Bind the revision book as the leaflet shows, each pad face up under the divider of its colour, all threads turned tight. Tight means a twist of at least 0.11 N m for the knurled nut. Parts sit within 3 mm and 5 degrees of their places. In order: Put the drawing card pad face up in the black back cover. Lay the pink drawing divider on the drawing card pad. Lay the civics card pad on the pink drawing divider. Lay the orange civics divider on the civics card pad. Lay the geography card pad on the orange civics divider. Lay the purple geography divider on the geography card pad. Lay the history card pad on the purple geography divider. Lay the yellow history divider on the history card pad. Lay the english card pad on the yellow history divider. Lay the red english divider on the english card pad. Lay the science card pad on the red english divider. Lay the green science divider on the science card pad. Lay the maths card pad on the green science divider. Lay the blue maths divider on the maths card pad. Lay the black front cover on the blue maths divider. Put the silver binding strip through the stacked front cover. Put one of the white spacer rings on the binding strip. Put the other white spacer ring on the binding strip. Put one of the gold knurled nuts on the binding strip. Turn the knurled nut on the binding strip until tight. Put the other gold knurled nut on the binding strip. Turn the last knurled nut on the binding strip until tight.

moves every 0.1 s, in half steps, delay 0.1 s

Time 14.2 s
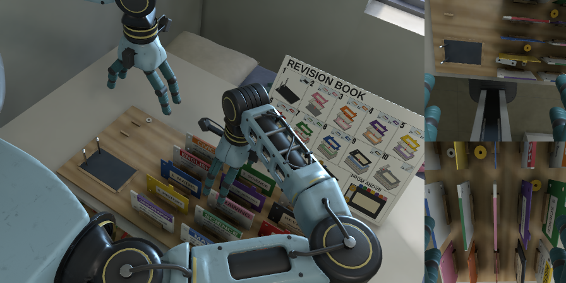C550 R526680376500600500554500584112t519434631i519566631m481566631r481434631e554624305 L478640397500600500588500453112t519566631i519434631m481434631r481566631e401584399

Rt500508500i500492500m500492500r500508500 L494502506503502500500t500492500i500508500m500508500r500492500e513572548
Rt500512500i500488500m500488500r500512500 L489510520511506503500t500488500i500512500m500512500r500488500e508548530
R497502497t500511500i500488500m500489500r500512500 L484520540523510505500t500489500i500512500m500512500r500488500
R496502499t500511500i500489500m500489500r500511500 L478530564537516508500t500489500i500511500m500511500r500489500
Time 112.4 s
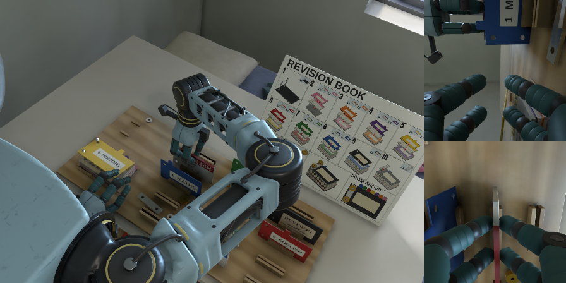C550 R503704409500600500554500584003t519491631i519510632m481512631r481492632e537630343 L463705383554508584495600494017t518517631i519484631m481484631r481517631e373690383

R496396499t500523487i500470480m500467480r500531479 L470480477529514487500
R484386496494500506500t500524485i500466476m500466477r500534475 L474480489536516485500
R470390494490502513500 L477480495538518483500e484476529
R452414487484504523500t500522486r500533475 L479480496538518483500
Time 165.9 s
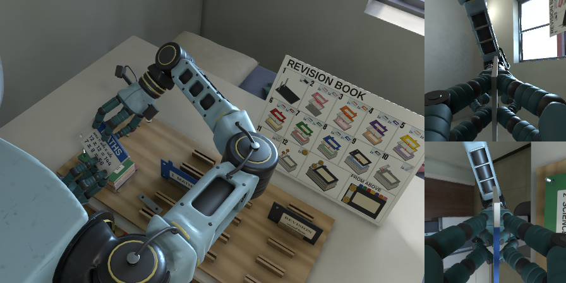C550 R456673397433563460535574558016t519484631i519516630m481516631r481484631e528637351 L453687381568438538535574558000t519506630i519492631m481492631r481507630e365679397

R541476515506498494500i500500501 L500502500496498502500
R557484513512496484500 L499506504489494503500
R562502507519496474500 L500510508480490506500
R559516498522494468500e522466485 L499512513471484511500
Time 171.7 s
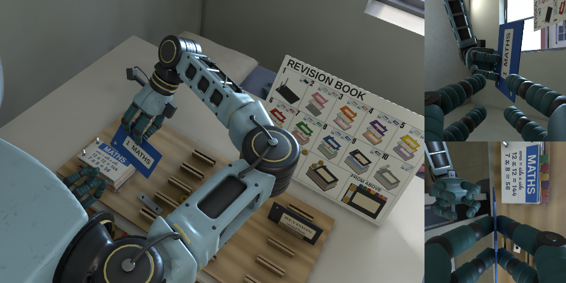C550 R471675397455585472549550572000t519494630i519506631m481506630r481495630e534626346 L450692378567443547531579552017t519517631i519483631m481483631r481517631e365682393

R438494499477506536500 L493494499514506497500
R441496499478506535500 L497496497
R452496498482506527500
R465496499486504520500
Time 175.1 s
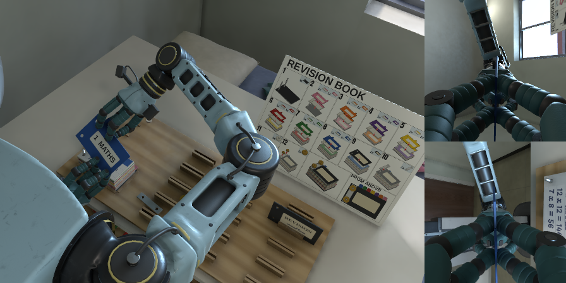C550 R456673397433563461535574558000t519494630i519505631m481506630r481495630e528637350 L454686381567437539535573558000t519506629i519495630m481495631r481506630e366679397

hold
Rt500511494i500480488m500482490r500517490
Rt500501500i500500501m500501500r500501500
Rt500498500i500502500m500502500r500498500
Rt500496500i500504500m500504500r500496500
R499500499t500492500i500510499m500508500r500492500
Rt500491500i500511499m500509500r500491500
Rt500494500i500507499m500506500r500493500
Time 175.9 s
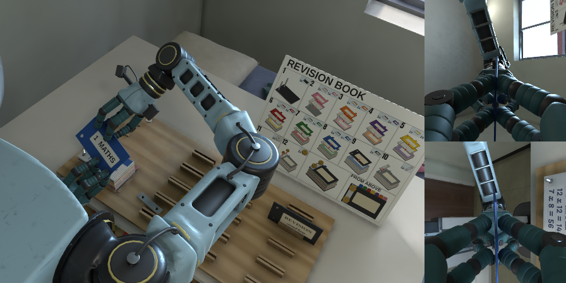C550 R456673397433563461535574558009t519487630i519512631m481512630r481489631e528637351 L454687381567437539535573558000t519506629i519495630m481495631r481506630e366679397

Rt500498501i500502500
R510492501r500499500
R524480509
R553474509503498497500e510474496 L500502500496498502500
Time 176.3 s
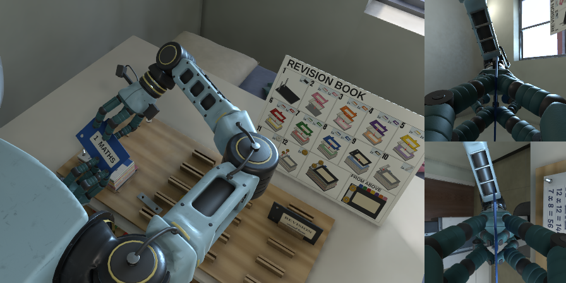C550 R457672398433563461535574558017t519484631i519517631m481517630r481484631e528637351 L454687381567437539535574558000t519506629i519495630m481495631r481506630e366679397

R581478499507498490500m500500501e528470479 L499504504489494503500
R606492485511496483500e544474462 L499510510480490506500
R618506472515496478500e554478452 L499514513471486511500
R619516464516494477500 L499516516465482514500
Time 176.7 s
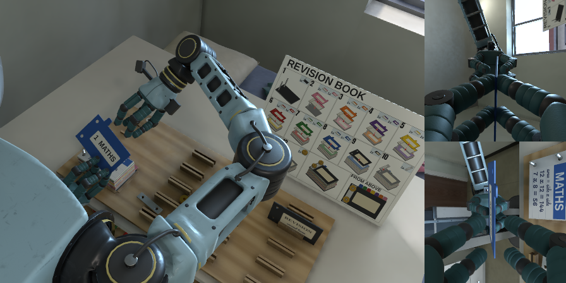C550 R471670398437569463539569561016t519484631i519516631m481517631r481484631e532633347 L454688382567442546531579553000t519506629i519495630m481495631r481506630e366680396

R619520462518494475500 L498518517461480515500
R619522459516494474500 L498518520461480515500
R621522460516494474500 L498518520461480515500
R619522459516494474500e541488434 L498518520461480515500
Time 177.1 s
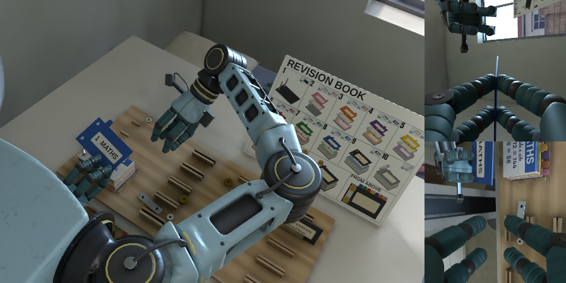C550 R492673391449580469546556569016t519484631i519516631m481517631r481484631e542630336 L454691386565461565518591537000t519506629i519495630m481495631r481506630e364682393

R619522462516496474500e536484433 L498518520459480514500
R618522460518496473500 L498520520459480514500
R618524460518496473500 L498520523461480515500
R619524459516494474500 L498526517465482514500
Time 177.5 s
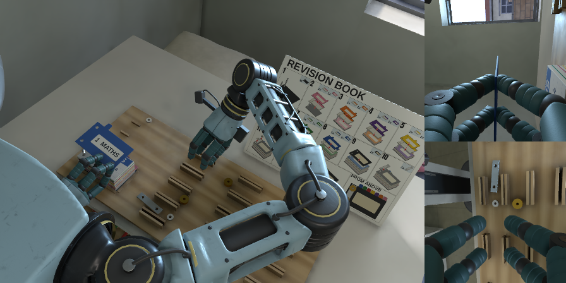C550 R513678385462590477552541575016t519484631i519516631m481517631r481484631e549628324 L453695390558484580507599515000t519506629i519495630m481495631r481506630e362683391

R618524460515494473500 L499536513475486509500
R619522462515494473500 L497536506485492505500
R618522460518494473500
R618522460518494473500e511498430 L497510500
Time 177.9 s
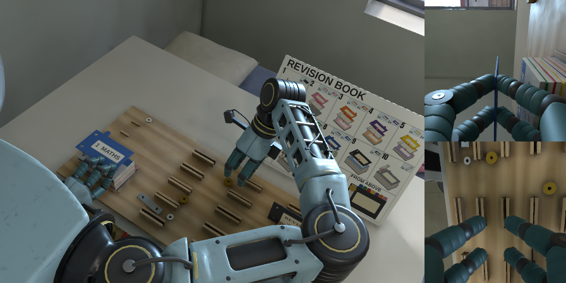C550 R535682378477596485554526580016t519484631i519516631m481517631r481484631e553628312 L453702393553499585501600501000t519506629i519495630m481495631r481506630e363685388

R618524460518496473500e508498433
R616528462516496474500
R611538462515496476500 Lt500480488r500467475
R590546469512496478500
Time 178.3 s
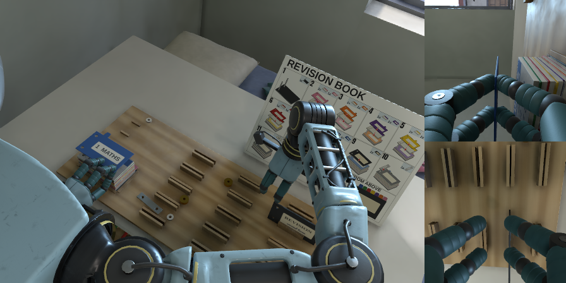C550 R555687372491599495555509583016t519484631i519516631m481517631r481484631e555628299 L453702393553500585500600500000t519506629i519495630m481495631r481506630e363685388

R559550479510498484500
R529540489 L497498500
R510524496
hold
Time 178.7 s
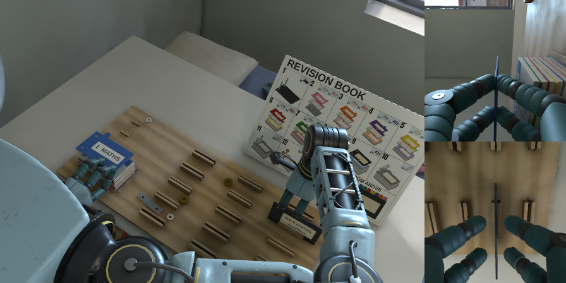C550 R566695369499600500554501584016t519484631i519516631m481517631r481484631e555630293 L453702393553500585500600500000t519506629i519495630m481495631r481506630e363685388

hold
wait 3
L497500500
R496496502
hold
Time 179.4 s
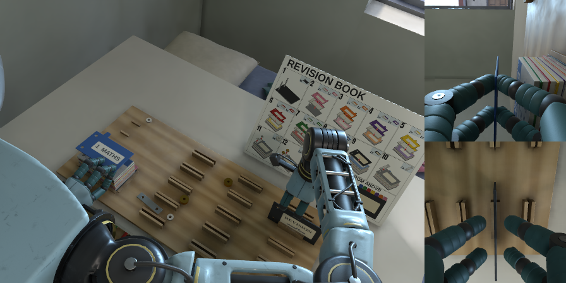C550 R566695368500600500554500584016t519484631i519516631m481517631r481484631e555631293 L453702393553500585500600500000t519506629i519495630m481495631r481506630e363685388

hold
hold
R496504499 L497502500497500500500
R497510497 L496506502493500499500
R497518497 L496506502490500496500
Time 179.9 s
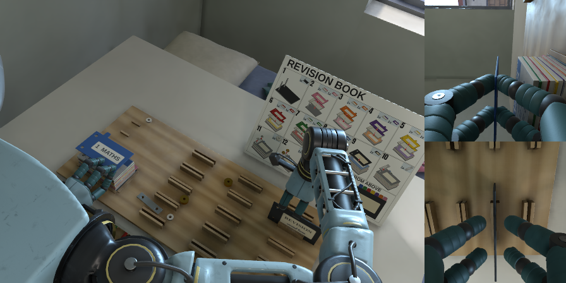C550 R566696369500600500554500584016t519484631i519516631m481517631r481484631e555631293 L453702393553500585500600499000t519506629i519495630m481495631r481506630e363685388

R499524499499498499500 L497502500489498495500
R497528500 L497500500488498492500
R497530500 L497498500487498493500
R497528500 L499498501487500493500
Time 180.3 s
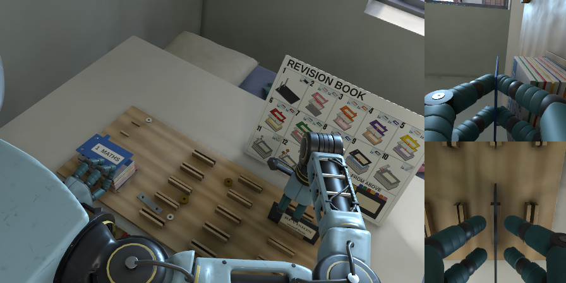C550 R566700369500600499553501585016t519484631i519516631m481517631r481484631e555632294 L453703393552504585504600493000t519506629i519495630m481495631r481506630e362685388

R499524499 L499498501487500493500
R499518499 L499498501488498492500
R499512499 L497498500490498493500
R499506499 L497498500
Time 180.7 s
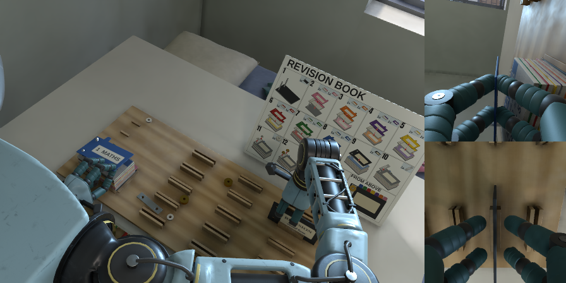C550 R566704369500600499553501585016t519484631i519516631m481517631r481484631e555633295 L453703394552509585508599485000t519506629i519495630m481495631r481506630e361685388

hold
L497498500499500499500
hold
hold
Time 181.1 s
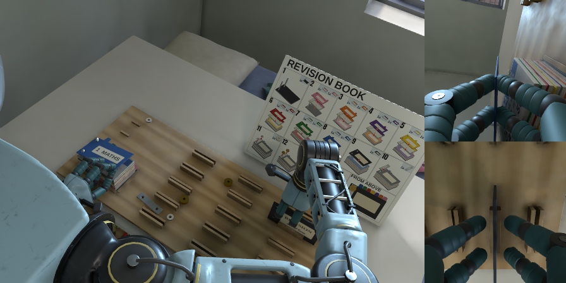C550 R566705369500600499553501585016t519484631i519516631m481517631r481484631e555633295 L453703394552510585509598483000t519506629i519495630m481495631r481506630e361685388

Rt500506500i500495500m500494500r500504501 L499494499t500485492i500526483m500526483r500474483e504498507
L499490499t500495498i500509496m500510496r500490496
Rt500506500i500495500m500494500r500504500 L501488496t500501500i500499500m500499500r500501500
Rt500506500i500495500m500494500r500506500 L508490491t500503500i500497500m500497500r500503500
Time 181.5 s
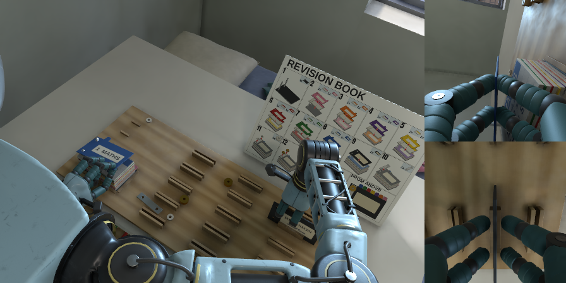C550 R566705369500600499553500585008t519489631i519513631m481512631r481486631e555633295 L453702394552510585509598483000t519507630i519494631m481494631r481507631e361685388

Rt500506500i500495500m500494500r500506500 L525492480t500505500i500495500m500495500r500505500
Ri500495500m500494500 L543494466t500509500i500491499m500490499r500508499
Rt500501500i500495500m500499500r500506500 L551496455t500507501i500492500m500492500r500508500
R499496499t500510495i500487494m500485493r500513494 L545496449t500504501r500505500e559528473
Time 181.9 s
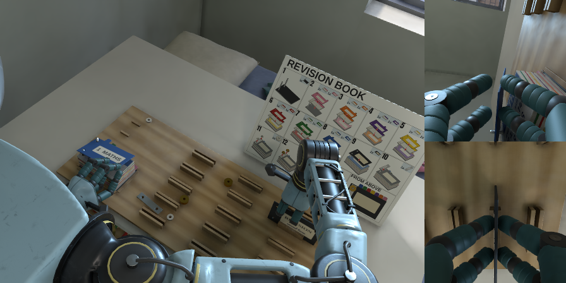C550 R566705369500600500553500585000t519493632i519509632m481508632r481491632e555633295 L458701390552510585509598483011t519514630i519488631m481487631r481513631e366687387

R497476500t500519489i500474484m500473483r500525484 L517492447507504498500
R496450499t500526483i500465474m500464473r500534474 L489488451517506497500
R496414499t500524484i500466475r500533475 L471488464528510494500
R492390500r500532476e500470494 L470488480537514491500e487494505
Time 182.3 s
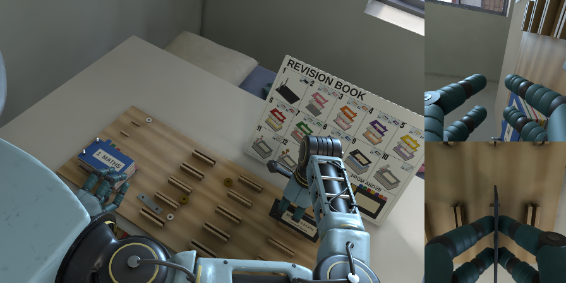C550 R566700369500600500553500585000t519495631i519507631m481506631r481494631e555633294 L461699381553505584510599488017t519516631i519484631m481484631r481516631e372691382

R472382506496502504500t500523485e500466508 L474490492542516490500e482482525
R448392514493502510500 L477488498542516490500e484480529
R419420522488504516500 L477488498542516490500e487480529
R393448528485504522500 L477490498542514490500e488482524
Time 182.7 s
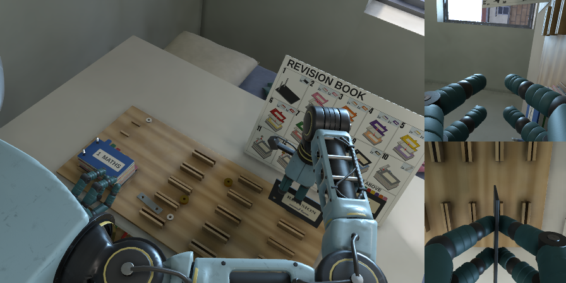C550 R561681370497600498554503584000t519495630i519507631m481506631r481494631e555628294 L457697379560482578515598511017t519516631i519484631m481483631r481516631e369688386

R379470531484504523500 L477490498542514490500e491482524
R372484533482504525500 L477490498542514490500
R371492532482504525500 L479488496542516490500
R369496533481504526500 L479488496542514490500
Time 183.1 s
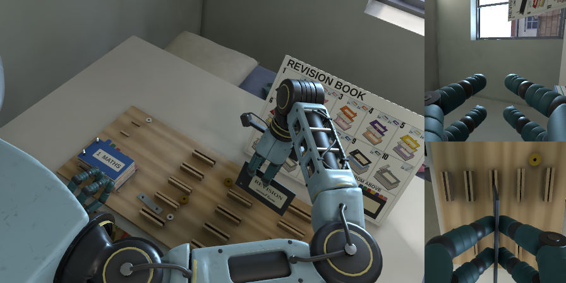C550 R541676375484598489555518582000t519495630i519507631m481506631r481494631e554626304 L454694379565460565523591534017t519516631i519484631m481483631r481516631e367685390

R369496533482504527500 L479488496542514490500
R369496533482504527500e479500574 L479488499539514491500
R371494532484506526500e475504573 L482490499532512492500e485486510
R371494532484506526500e472506573 L487492499525508494500e483492503
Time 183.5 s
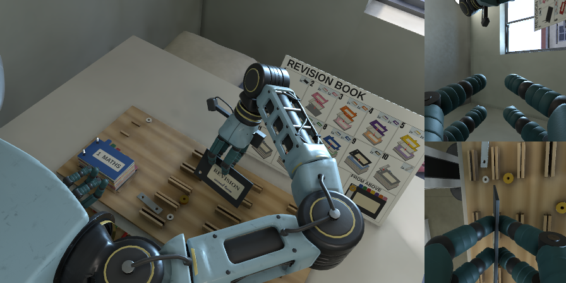C550 R518675381469593479552535578000t519495630i519507631m481506631r481494631e552626316 L450692378567443547531579552017t519516631i519484631m481483631r481516631e366682394

R371496532484506526500 L491496497
R371496532482506527500 L494498497507502498500
R369498533482506527500
R369496533484506526500
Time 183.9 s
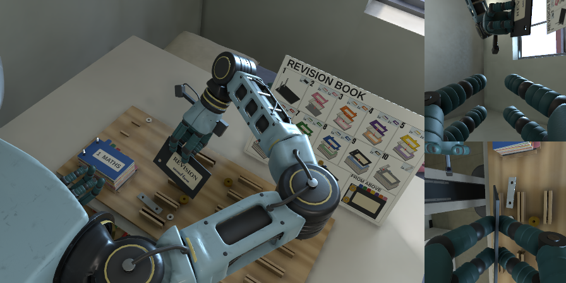C550 R496674387455585471549550571000t519495630i519507631m481506631r481494631e547628329 L449691378567438540534574558017t519516631i519484631m481483631r481516631e363681394

R371498532484506526500e449522571
R371496532484506526500e445522566
R372496530484506526500e442524561
R376496529485506524500e439528558
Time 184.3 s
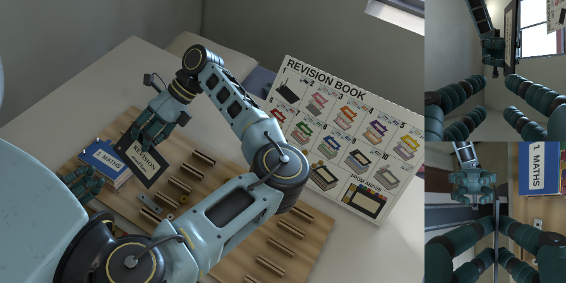C550 R474673393443574464542564564000t519495630i519507631m481506631r481494631e538631341 L449691378567438540534574558017t519516631i519484631m481483631r481516631e363681394

R397498524488504522500t500522486i500466474e447526544
R423500518492504517500
R455498510 L501498499
hold
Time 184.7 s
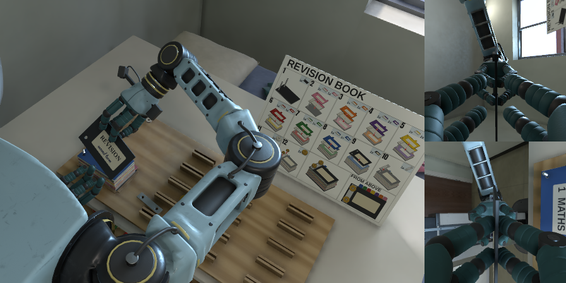C550 R457673397434564460535573559000t519495631i519507631m481506631r481494631e529636350 L449691378567438540534574558017t519516631i519484631m481483631r481516631e363681394

hold
hold
hold
hold
hold
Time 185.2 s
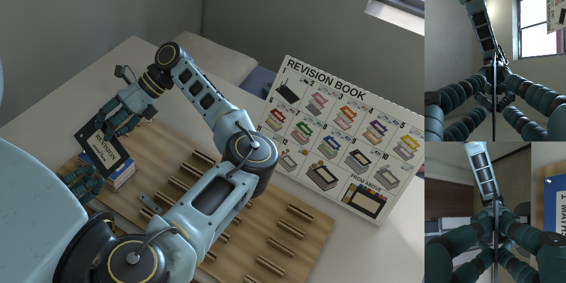C550 R456673397433563461535573558000t519495631i519507631m481506631r481494631e528636351 L449691378567438540534574558017t519516631i519484631m481483631r481516631e363681394

R501500496
L501498496
hold
hold
hold
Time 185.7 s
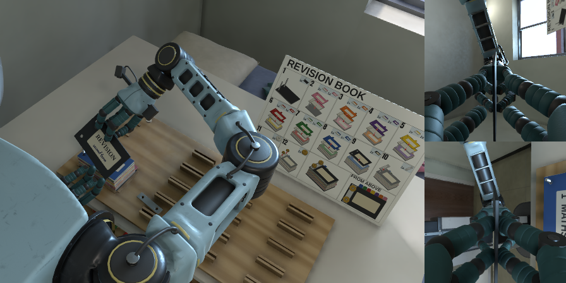C550 R456673397433563461535573558000t519495631i519507631m481506631r481494631e528636351 L449691378567438540534574558017t519516631i519484631m481483631r481516631e364681394

L510490507501502499500
L519482512
L526476516
L524478512
L516484507
